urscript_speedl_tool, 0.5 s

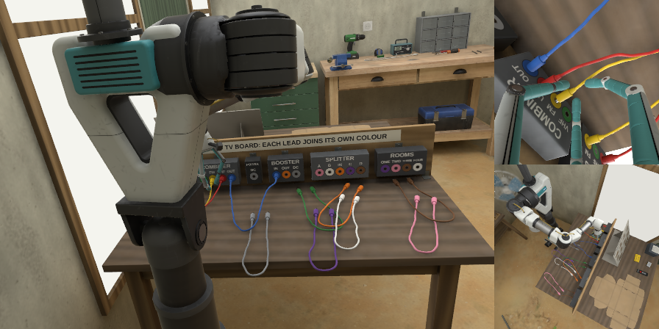R -195 553 1147, 1 99 14, -93 7 -37, 29, tips 0 -20 199, 20 11 200, -18 10 199. Base. Camera 616, -5 40 92, 99 11 0

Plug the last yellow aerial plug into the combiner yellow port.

speedl(in_tool([0.001, -0.002, 0.007, 0.00, 0.00, 0.00]), a=5)
rq_move(237)
set_thumb([0.000, 0.018, 0.000])
set_index([-0.022, -0.009, -0.003])
set_middle([0.015, -0.009, 0.002])
set_base([0.000, 0.000, 0.000])
